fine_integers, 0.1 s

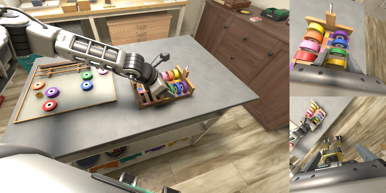R 302 -159 474, 0 0 -100, 0 -100 0, 110. L 465 17 47, 36 -57 -74, -84 -54 0, 61. Base. Head 16 52. Camera 112 21 430, 59 17 -79, 27 -96 0
30192,-15930,47408,31411,-3,3,11000,46457,1745,4675,23211,-12602,8989,6057,0,0,0,2785,9059

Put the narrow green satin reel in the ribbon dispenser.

30214,-15935,47398,31412,-2,-2,11000,46461,1775,4631,23225,-12610,8987,6065,-4,-1,0,2766,9030
